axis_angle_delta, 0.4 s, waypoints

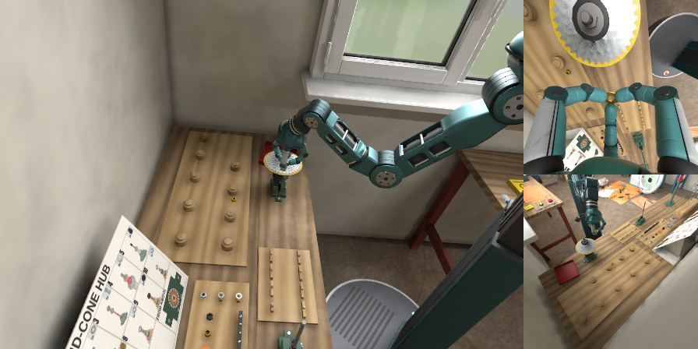R 529 182 210, 0 1 -100, -99 12 0, 16, tips 0 -15 137, 14 8 137, -14 8 137. Base. Camera 76 927 914, 44 -61 -66, -74 -66 11

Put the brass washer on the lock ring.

position: 4.9 -6.5 2.0; rotation: -0.03 0.00 -1.00 9.5; gripper: 0.1; thumb: 0.0 0.5 -0.3; index: -0.9 -0.5 -0.7; middle: 0.9 -0.5 -0.7
base: 0.0 0.0 0.0
